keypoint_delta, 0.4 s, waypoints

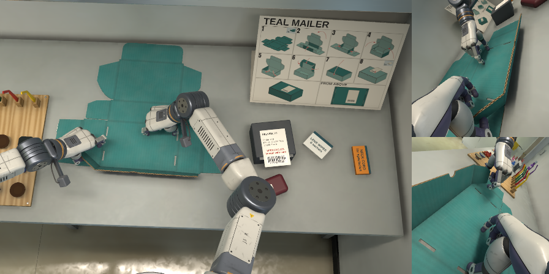R -138 1366 509, 1 100 2, -100 1 -1, 45, tips 15 6 124, 15 89 124, 6 43 74, -10 40 66, -22 39 60. L -344 1351 442, 8 99 7, -78 11 -61, 28, tips 17 -17 107, 16 -76 107, 6 -44 74, -10 -40 66, -21 -39 60. Base. Camera 2201, 0 94 34, 100 0 0

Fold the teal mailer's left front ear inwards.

R503519500485500497515499497t500505501i500500500m500500500r500500500l500500500 L550490516517500512524496474t500500500i500500500m500500500r500500500l500500500 B500500500
